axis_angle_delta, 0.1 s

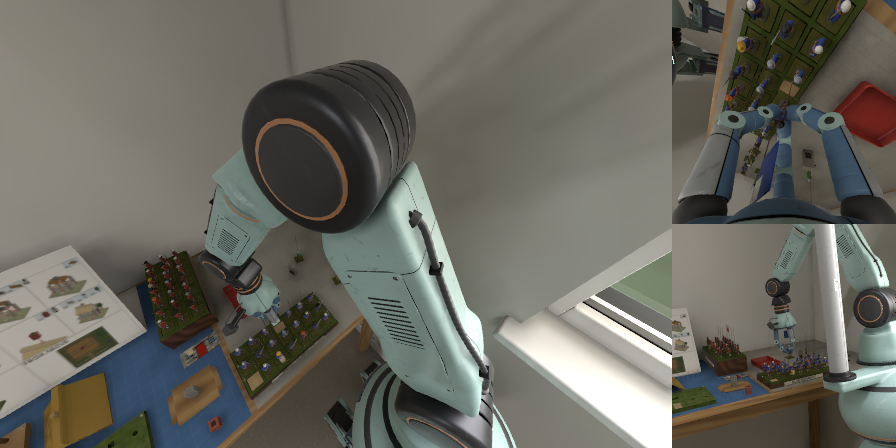R 330 127 102, -13 -7 -99, 99 -4 -12, 5, tips 0 -13 146, 9 5 146, -8 4 146. Base. Head -41 46. Camera 34 157 698, 53 -46 -72, -65 -76 0

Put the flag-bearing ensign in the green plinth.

position: 0.0 0.0 -2.5; rotation: 0.77 -0.64 0.05 0.3; gripper: 0.0; thumb: 0.0 0.8 -0.3; index: -0.3 -0.5 -0.2; middle: 0.3 -0.6 -0.3
base: 0.0 0.0 0.0
